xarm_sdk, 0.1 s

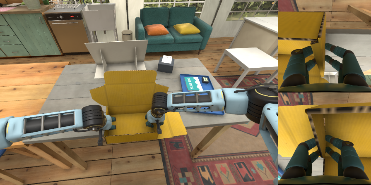R 466 -119 801, 18 1 -98, 1 100 1, 0, tips 18 -6 130, 19 8 130, -19 8 131, -19 -7 130. L 455 125 835, 38 0 -93, 0 100 0, 3, tips 19 6 126, 19 -13 127, -19 -14 128, -19 6 126. Base. Head -6 46. Camera 132 -8 1390, 69 -7 -72, -10 -99 0
right.set_servo_cartesian([465.5, -119.5, 801.2, 179.5, 10.6, 179.3])
right.set_gripper_position(0)
right.move_thumb(18.3, -6.3, 130.2)
right.move_index(18.6, 7.6, 129.6)
right.move_middle(-18.6, 7.9, 130.6)
right.move_ring(-18.6, -6.6, 130.1)
left.set_servo_cartesian([455.2, 124.5, 834.7, 180.0, 22.2, -179.8])
left.set_gripper_position(23)
left.move_thumb(18.6, 5.8, 125.6)
left.move_index(18.6, -13.4, 127.3)
left.move_middle(-18.6, -13.9, 128.0)
left.move_ring(-18.6, 5.6, 126.4)
base.move(0.0, 0.0, 0.0)
head.move(-5.8, 45.9)

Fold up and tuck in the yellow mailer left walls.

right.set_servo_cartesian([465.4, -121.4, 794.6, 180.0, 11.0, 179.4])
right.move_thumb(18.3, 0.4, 127.4)
right.move_index(18.6, -3.4, 125.6)
right.move_middle(-18.6, -2.2, 126.2)
right.move_ring(-18.6, 4.3, 124.8)
left.set_servo_cartesian([457.1, 125.6, 864.6, 180.1, 36.8, -179.3])
left.set_gripper_position(0)
left.move_thumb(18.6, 12.8, 129.6)
left.move_index(18.6, -14.4, 129.3)
left.move_middle(-18.6, -13.9, 129.0)
left.move_ring(-18.6, 9.6, 129.4)
base.move(-0.1, 0.0, 0.0)
